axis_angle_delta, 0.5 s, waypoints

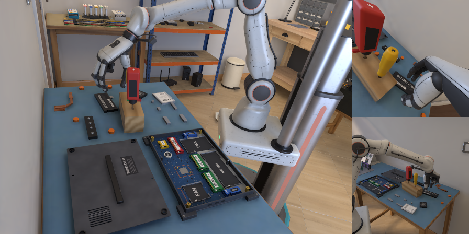R 668 94 884, -1 0 -100, 74 67 0, 59, tips 21 26 177, 33 107 178, 9 105 178, -14 57 94, -30 56 84. Base. Camera 361 1015 1345, 3 -85 -52, -99 -11 13

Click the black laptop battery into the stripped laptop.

position: 1.3 0.7 -0.4; rotation: -0.01 -0.18 -0.98 3.5; gripper: 3.9; thumb: 0.0 1.1 -0.1; index: 0.0 -1.2 -0.1; middle: 0.0 -1.0 -0.1; ring: 0.0 0.0 0.0; little: 0.1 -0.1 0.0
base: 0.0 0.0 0.0
